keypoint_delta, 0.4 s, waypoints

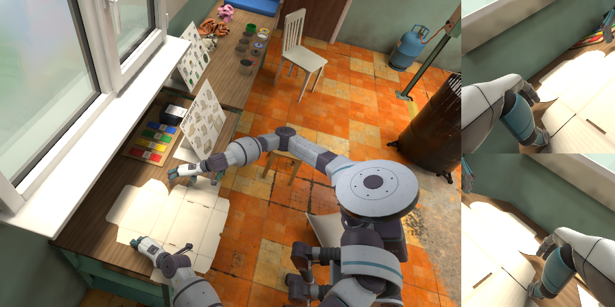R -89 1294 844, -31 95 2, -95 -31 2, 68, tips 21 14 153, 30 102 155, 6 103 154. L -192 1293 478, -26 95 17, 82 31 -49, 70, tips 21 -12 153, 30 -102 155, 6 -102 154. Base. Camera 1328, 10 77 63, 99 -13 0

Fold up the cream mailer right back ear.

R492504501506502501494498499t501494501i500500500m500500500 L496503501504502497496499500t502501501i500500500m500500500 B496503497
